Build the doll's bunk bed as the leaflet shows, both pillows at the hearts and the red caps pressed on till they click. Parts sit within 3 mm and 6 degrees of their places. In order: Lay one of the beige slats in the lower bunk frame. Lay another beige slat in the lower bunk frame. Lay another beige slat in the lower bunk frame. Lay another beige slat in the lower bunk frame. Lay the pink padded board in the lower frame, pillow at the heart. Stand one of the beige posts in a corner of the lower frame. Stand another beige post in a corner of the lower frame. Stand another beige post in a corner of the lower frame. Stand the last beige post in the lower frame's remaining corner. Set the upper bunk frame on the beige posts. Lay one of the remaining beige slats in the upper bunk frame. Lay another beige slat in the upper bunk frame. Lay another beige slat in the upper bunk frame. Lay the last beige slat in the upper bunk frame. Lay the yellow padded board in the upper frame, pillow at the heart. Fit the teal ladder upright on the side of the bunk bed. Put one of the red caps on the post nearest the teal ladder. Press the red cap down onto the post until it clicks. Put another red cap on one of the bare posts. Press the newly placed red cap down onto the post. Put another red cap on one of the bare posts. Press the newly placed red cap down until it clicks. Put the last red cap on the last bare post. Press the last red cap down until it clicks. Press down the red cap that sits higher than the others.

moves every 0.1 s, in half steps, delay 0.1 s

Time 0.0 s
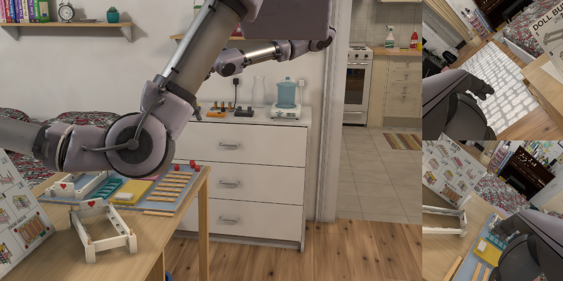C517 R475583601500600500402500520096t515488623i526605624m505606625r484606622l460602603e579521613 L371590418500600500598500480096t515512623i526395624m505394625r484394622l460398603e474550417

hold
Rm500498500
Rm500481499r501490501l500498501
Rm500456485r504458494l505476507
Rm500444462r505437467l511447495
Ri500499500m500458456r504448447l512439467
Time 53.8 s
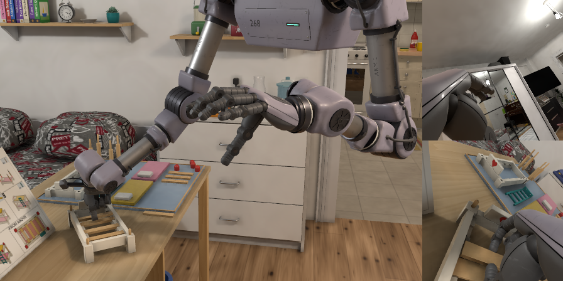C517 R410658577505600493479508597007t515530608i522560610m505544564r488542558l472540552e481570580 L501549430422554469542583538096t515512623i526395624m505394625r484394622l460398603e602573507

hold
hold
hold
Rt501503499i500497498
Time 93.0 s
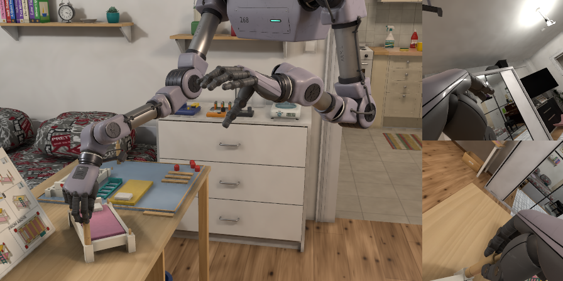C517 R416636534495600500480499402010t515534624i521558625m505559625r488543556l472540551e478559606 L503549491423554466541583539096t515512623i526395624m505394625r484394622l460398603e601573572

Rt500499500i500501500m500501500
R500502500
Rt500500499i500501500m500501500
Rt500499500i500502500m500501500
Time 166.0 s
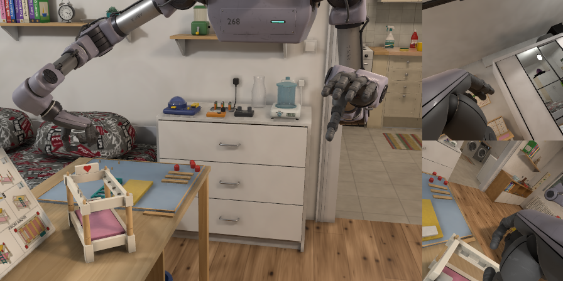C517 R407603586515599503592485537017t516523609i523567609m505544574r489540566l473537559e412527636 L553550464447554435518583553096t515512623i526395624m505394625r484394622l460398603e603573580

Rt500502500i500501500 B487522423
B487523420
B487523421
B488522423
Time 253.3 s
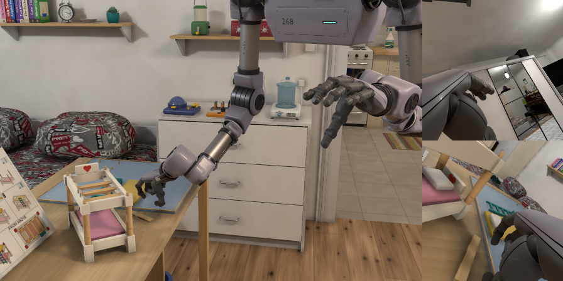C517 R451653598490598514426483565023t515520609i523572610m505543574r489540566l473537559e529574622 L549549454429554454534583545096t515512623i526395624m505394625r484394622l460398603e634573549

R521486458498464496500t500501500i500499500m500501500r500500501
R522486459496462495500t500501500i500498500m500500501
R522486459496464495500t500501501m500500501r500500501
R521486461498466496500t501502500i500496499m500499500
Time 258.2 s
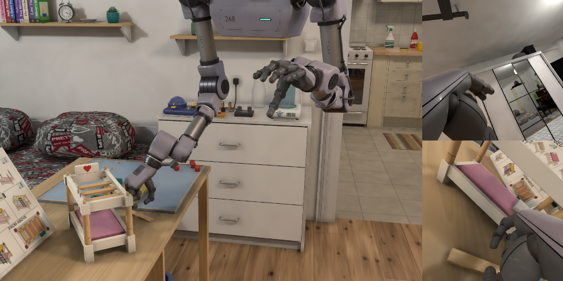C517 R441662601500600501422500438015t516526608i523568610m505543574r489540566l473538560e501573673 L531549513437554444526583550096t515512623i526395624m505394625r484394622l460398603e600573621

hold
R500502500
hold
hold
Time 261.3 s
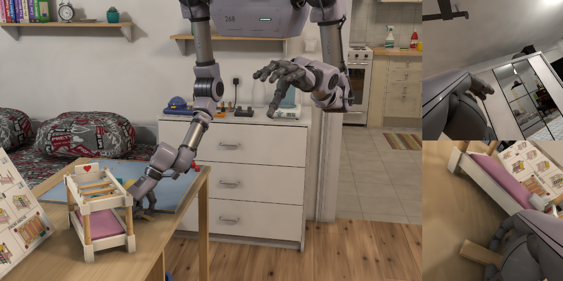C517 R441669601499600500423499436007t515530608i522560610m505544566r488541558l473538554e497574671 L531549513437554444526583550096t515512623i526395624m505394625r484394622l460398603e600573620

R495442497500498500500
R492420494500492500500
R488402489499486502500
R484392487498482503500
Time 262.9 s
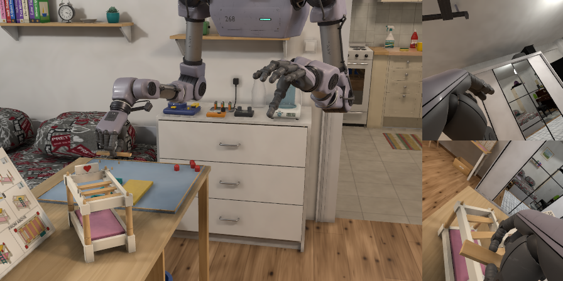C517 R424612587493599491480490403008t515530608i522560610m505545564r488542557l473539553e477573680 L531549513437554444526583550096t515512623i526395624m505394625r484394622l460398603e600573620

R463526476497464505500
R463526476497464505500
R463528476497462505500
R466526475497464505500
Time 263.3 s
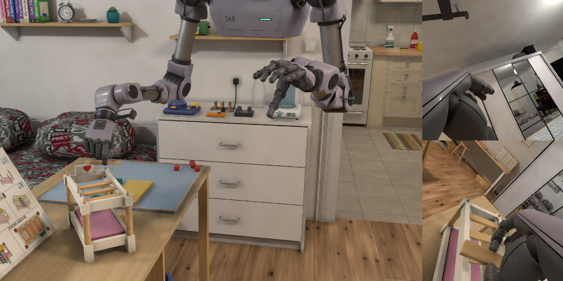C517 R416618581492599487507488401008t515530608i522560610m505545564r488542557l473539553e463571676 L531549513437554444526583550096t515512623i526395624m505394625r484394622l460398603e600573621

R468524476497468505500
R473520479496472502500
R478516486496478502500
R490508493499488502500
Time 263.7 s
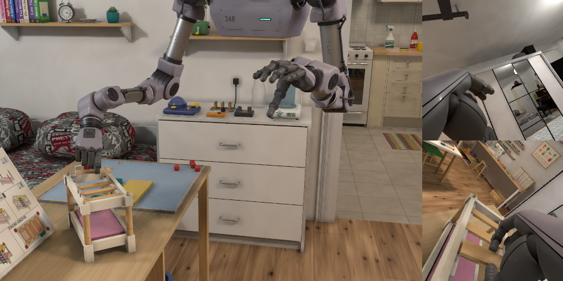C517 R411622577493598484526486404008t515530608i522560610m505545564r488542557l473539553e456570671 L531549513437554444526583550096t515512623i526395624m505394625r484394622l460398603e600573621

hold
hold
hold
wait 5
R500510500496502499500
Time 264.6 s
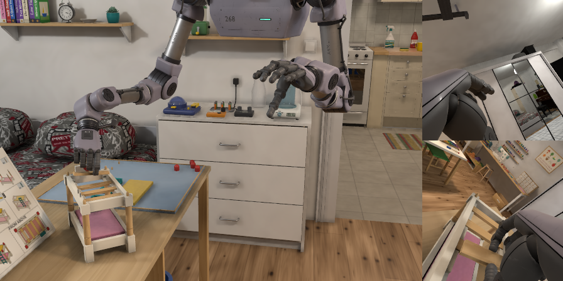C517 R410622576493598483529486405008t515530608i522560610m505545564r488542557l473539553e454569669 L531549513437554444526583550096t515512623i526395624m505394625r484394622l460398603e600573620

R500516500494502498500
R502518504494502498500
R503512502
R503512502
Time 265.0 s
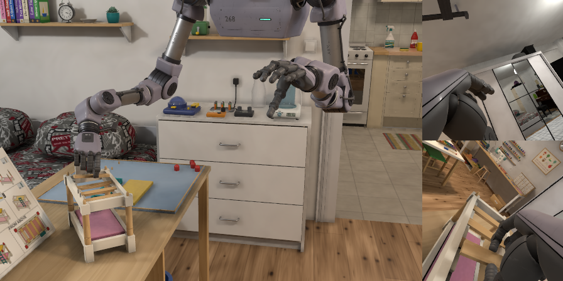C517 R411625576493598480528482406008t515530608i522560610m505545564r488542557l473539553e455569671 L531549513437554444526583550096t515512623i526395624m505394625r484394622l460398603e600573620

R503508499
R500506500503500495500
R500508500507500490500
R498510499508500484500
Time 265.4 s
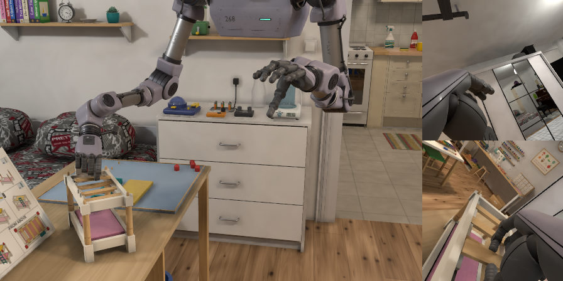C517 R411627577495598481527483405008t515530608i522560610m505545564r488542557l473539553e454569669 L531549513437554444526583550096t515512623i526395624m505394625r484394622l460398603e600573621

R498510499509500482500
R496508499506500487500
hold
R500502500501500498500
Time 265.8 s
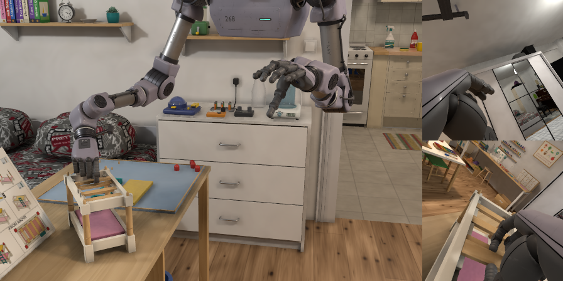C517 R411629577505599486526485404008t515530608i522560610m505545564r488542557l473539553e451568666 L531549513437554444526583550096t515512623i526395624m505394625r484394622l460398603e600573621

hold
hold
hold
Rt500503499i500497499l500501499
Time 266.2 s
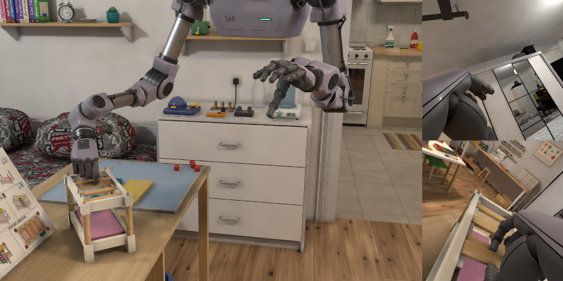C517 R411629577506599486525485404008t515530608i522560610m505545564r488542557l473539553e451568665 L531549513437554444526583550096t515512623i526395624m505394625r484394622l460398603e600573621

Rt500501500i500499500l500500499
Rt500499500i500501500l500499500
Rl500499501
Rt500499500i500501500
Rt500499500i500501500
Rt500496500i500503500
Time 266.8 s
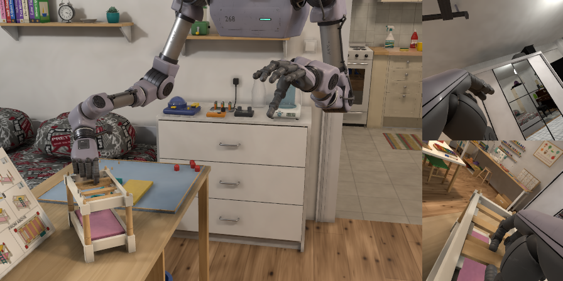C517 R411629577505599486525485404010t515528608i522562610m505545564r488542557l473538553e451568665 L531549513437554444526583550096t515512623i526395624m505394625r484394622l460398603e600573620

Rt501495500i501506500m500499503r500499502l500500502
Rt500497500m500499506r500499505l500499504
Rt501500500m500499507r500499506l500499505
Rt500501500m500500506r500499506
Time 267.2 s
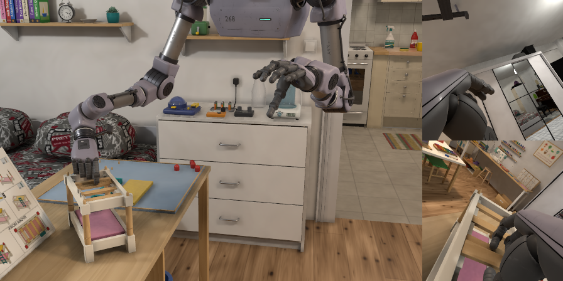C517 R411629577505599486525485404016t515524608i523567610m505543570r489540562l473538557e451568665 L531549513437554444526583550096t515512623i526395624m505394625r484394622l460398603e600573620

Rm500500504l500500502
Rl500500501
Rr500500501l500500501
hold
R500498500
R500484500
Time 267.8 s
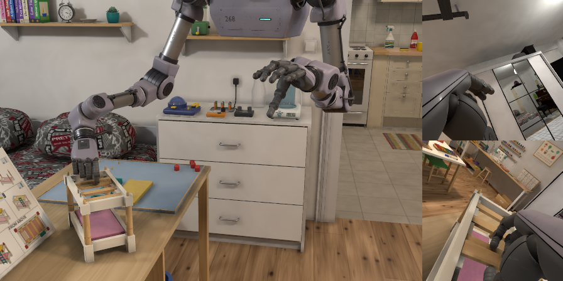C517 R411629576506599486525485404016t516525608i523568610m505543574r489540566l473537559e451568665 L531549513437554444526583550096t515512623i526395624m505394625r484394622l460398603e600573620

R500466500
R500448500
R501440498
R501444498
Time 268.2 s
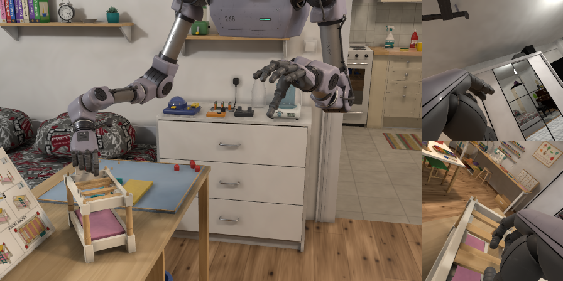C517 R411620576505599486525486404016t516525608i523568610m505543574r489540566l473537559e450567668 L531549513437554444526583550096t515512623i526395624m505394625r484394622l460398603e600573620

R500456500
R500476500
hold
hold
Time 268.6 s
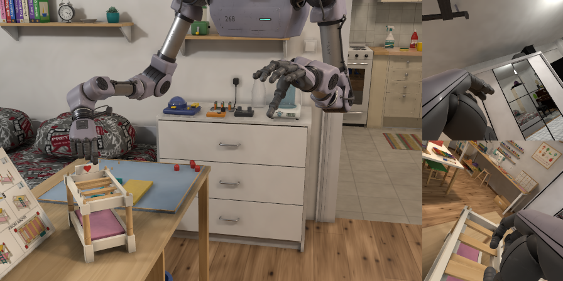C517 R411614576505599487525486404016t516525608i523568610m505543574r489540566l473537559e448567670 L531549513437554444526583550096t515512623i526395624m505394625r484394622l460398603e600573620

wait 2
Rt500498504i500504505m500500505
Rt499488512i501516513m500502521
Rt500476516i502529515m500523542
Rt500469511i502529509m500555545
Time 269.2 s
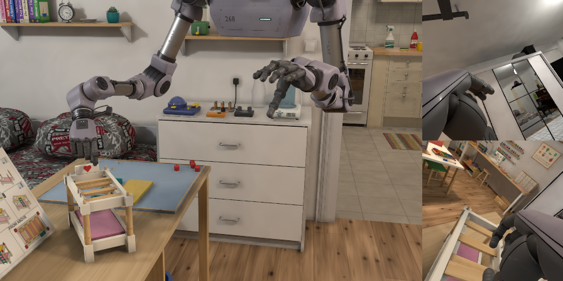C517 R411614576505599486525485404027t515518616i523578620m505543587r489540566l473537559e448567670 L531549513437554444526583550096t515512623i526395624m505394625r484394622l460398603e600573620

Rt501476504i502521501m500554530
Rt500487499m500538510
Rt500494499m500518500
hold
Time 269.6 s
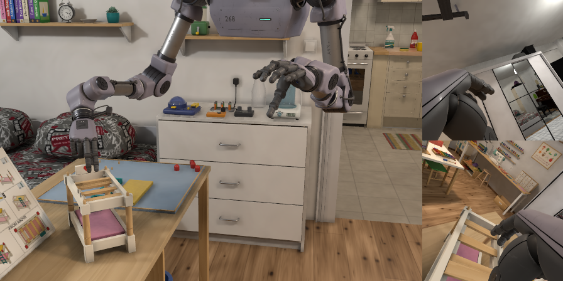C517 R411614576505599486525485404095t515491624i526605625m505598626r489540566l473537559e448567670 L531549513437554444526583550096t515512623i526395624m505394625r484394622l460398603e600573621

Rm500505499
R500500500500504500500t500503501i500498501m500498500
R501500498501512498500t500507501i499494501m500493500
R502502497503522499500t500510501i499491501m500490500
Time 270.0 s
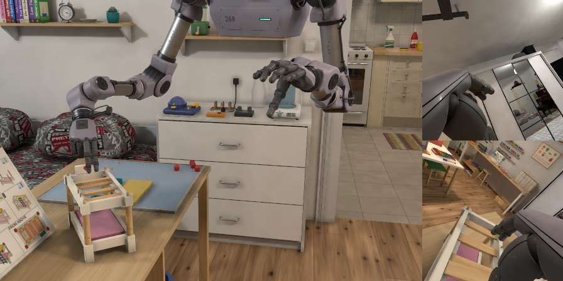C517 R411613576505599486524486404096t515490624i526604625m505604626r489540566l473537559e449567670 L531549513437554444526583550096t515512623i526395624m505394625r484394622l460398603e600573620

R502504497503530499500t500511500i499490500m500489499
R503506495503536499500t500510500i499490500m500489500
R503506495504538501500t500511500i499490500m500489500
R504504493504538501500t500506500i499490500m500494500
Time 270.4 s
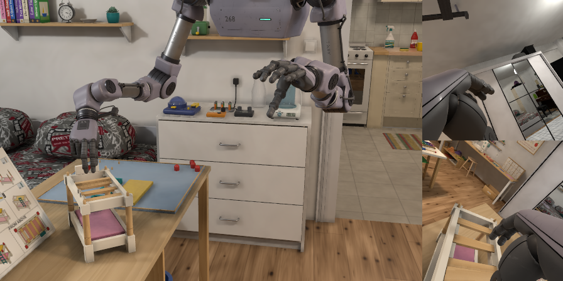C517 R411614576503599488502488401073t515503624i525591626m505591625r489540566l473537559e457570670 L531549513437554444526583550096t515512623i526395624m505394625r484394622l460398603e600573620

R503502492504538501500t500506500i500496500m500495500
R502504494506538499500t500504500i500496500m500496500
R503506495503538499500t500506500i500499500
R504506493503538499500t500499500i500501500m500499500
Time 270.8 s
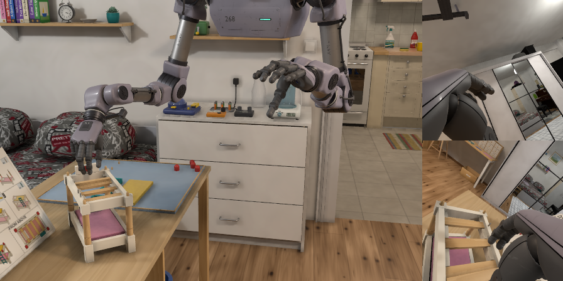C517 R412615575501600490478491403060t515509624i524584626m505584625r489540566l473537559e464572667 L531549513437554444526583550096t515512623i526395624m505394625r484394622l460398603e600573621

R504506493504538501500t500501500i500499500m500499500
R503504492504536501500t500499500
R502504494504536501500
R502504494506536499500
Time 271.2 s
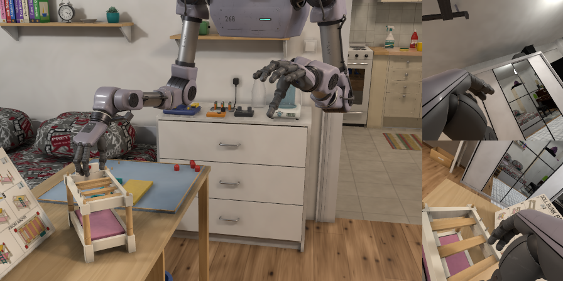C517 R412616573499600493450493414057t515511624i524583626m505582625r489540566l473537559e475574661 L531549513437554444526583550096t515512623i526395624m505394625r484394622l460398603e600573621

R503504492506536499500
R502506494504536501500
R503504495504534501500
R503504495504532501500
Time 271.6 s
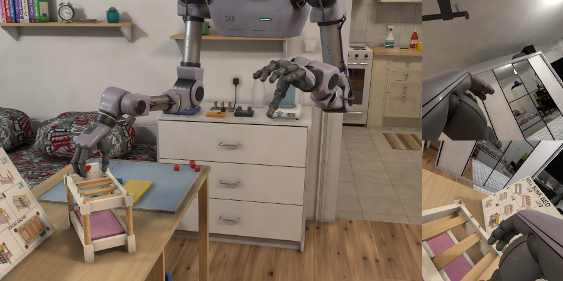C517 R413617572499600496432496427056t515511624i524582626m505582625r489540566l473537559e480575656 L531549513437554444526583550096t515512623i526395624m505394625r484394622l460398603e600573621

R502502494503526499500
R502504497503518499500
R500502500502510501500
hold
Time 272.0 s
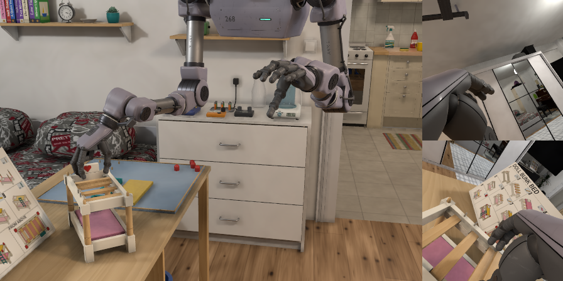C517 R413618572499600499419498442056t515511624i524582626m505582625r489540566l473537559e484574651 L531549513437554444526583550096t515512623i526395624m505394625r484394622l460398603e600573621

hold
R501520498
R501538498
R500536500501500498500
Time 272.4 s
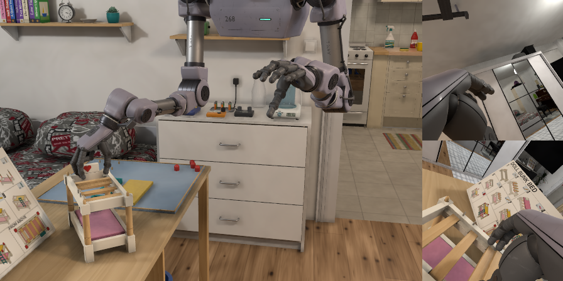C517 R413619571498600499418498442056t515511624i524582626m505582625r489540566l473537559e484574651 L531549513437554444526583550096t515512623i526395624m505394625r484394622l460398603e600573621

R497522505
R492510512
R492504519
R490500522
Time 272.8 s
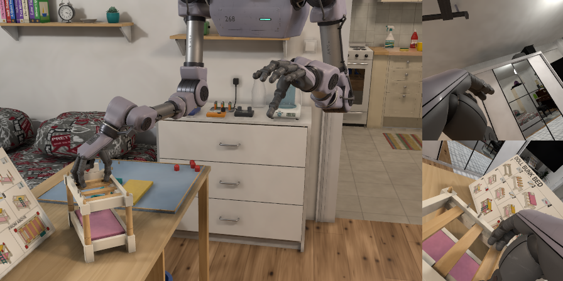C517 R412624573499600499418498442056t516511624i524582626m505582625r489540566l473537559e482574652 L531549513437554444526583550096t515512623i526395624m505394625r484394622l460398603e600573620

R488500521t499500500
R489500519
R489502519
R493504517
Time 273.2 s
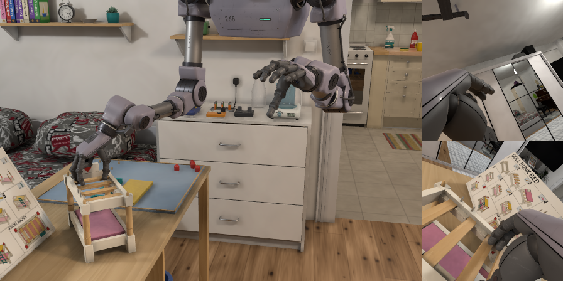C517 R410624577499600499418498442056t515511624i524582626m505582625r489540566l473537559e481575655 L531549513437554444526583550096t515512623i526395624m505394625r484394622l460398603e600573620

R494504513
R495504511
R495506511
hold
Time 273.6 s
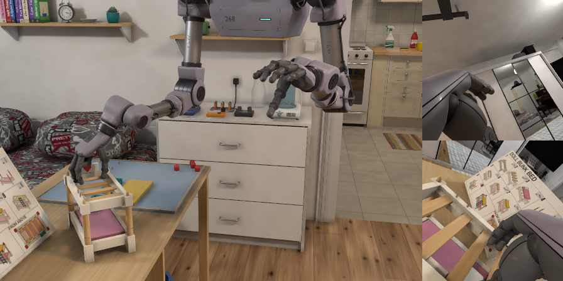C517 R409625579499600499418498442056t515511624i524582626m505582625r489540566l473537559e479575659 L531549513437554444526583550096t515512623i526395624m505394625r484394622l460398603e600573620

hold
R501498496
R503496492
R506492492
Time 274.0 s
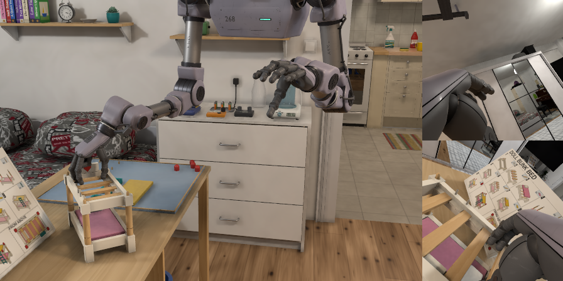C517 R409625580499600499418498442056t515511624i524582626m505582625r489540566l473537559e480575658 L531549513437554444526583550096t515512623i526395624m505394625r484394622l460398603e600573620

R504486493
R501470498
R500458500
R500468500
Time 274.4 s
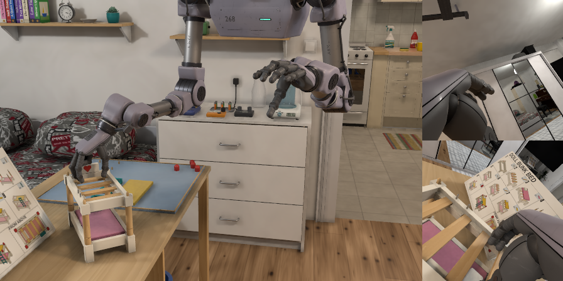C517 R410622579499600499418498442056t515511624i524582626m505582625r489540566l473537559e480575658 L531549513437554444526583550096t515512623i526395624m505394625r484394622l460398603e600573621

R500488500
hold
hold
hold
R501496506500490500500t500498500i500502500m500502500
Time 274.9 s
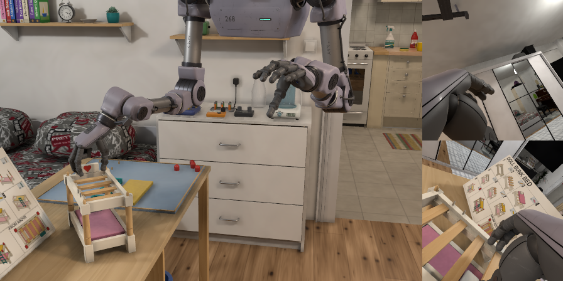C517 R409618579499600499418498442056t515511624i524582626m505582625r489540566l473537559e480575657 L531549513437554444526583550096t515512623i526395624m505394625r484394622l460398603e600573620

R503490514502480501500t500495500i501505500m500505500
R506486523500472500500t500494500i501506500m500506500
R507486526500466500500
R507486529500462500500
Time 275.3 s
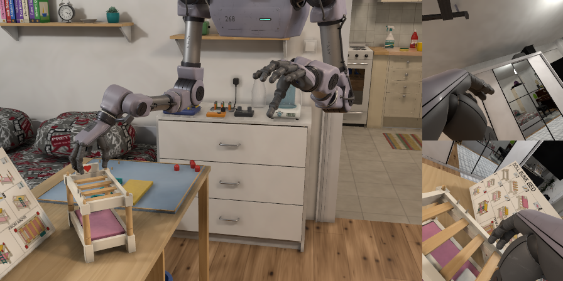C517 R410616582498600499428498431066t515507624i524587626m505587625r489540566l473537559e477575665 L531549513437554444526583550096t515512623i526395624m505394625r484394622l460398603e600573620

R507486529500462500500
R507488529500462500500
R507488529501462498500
R507488529501460498500
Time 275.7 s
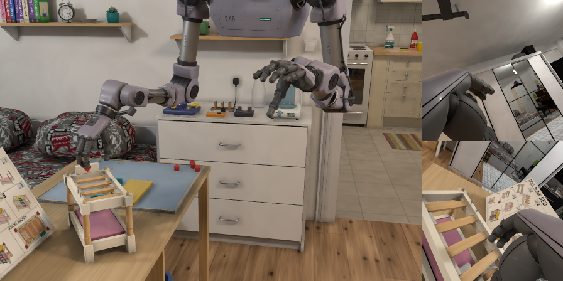C517 R412614587498600499446498416068t515505624i524588626m505588625r489540566l473537559e473574673 L531549513437554444526583550096t515512623i526395624m505394625r484394622l460398603e600573620

R506490531501460498500
R506492531498460499500
R507494529498462499500
R507494529501460498500
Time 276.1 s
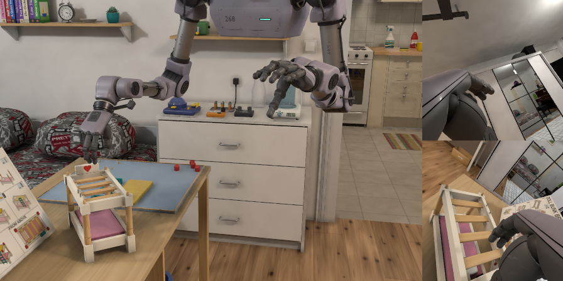C517 R413612593498600499472499404068t515505624i524588626m505588625r489540566l473537559e463569685 L531549513437554444526583550096t515512623i526395624m505394625r484394622l460398603e600573620

R507496529501462498500
R506496528499462497500
R506498531498462499500
R504500529500462500500
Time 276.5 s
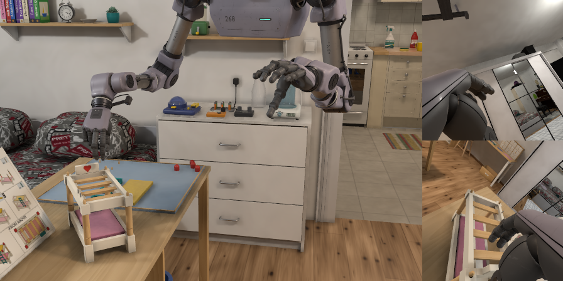C517 R415611599499600499500499400068t515505624i524588626m505588625r489540566l473537559e452563695 L531549513437554444526583550096t515512623i526395624m505394625r484394622l460398603e600573620

R507502529501460498500
R507500529501460498500
R506500531501462498500
R506500531501462498500
